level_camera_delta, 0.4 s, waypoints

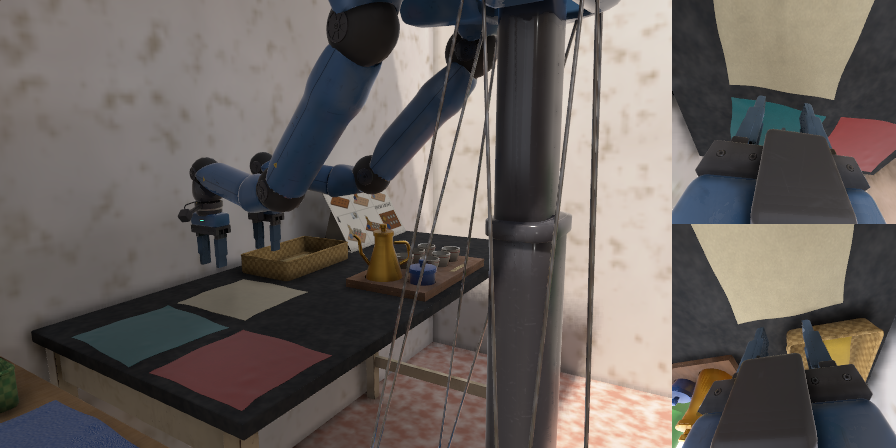R -204 328 1459, -1 100 0, -80 -1 60, 50. L -322 329 1302, 0 100 1, 80 0 -60, 51. Base. Camera 1255, -1 18 98, 100 3 0

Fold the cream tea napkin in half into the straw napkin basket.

R493613503500497500500 L498613499499496500500 B500498500
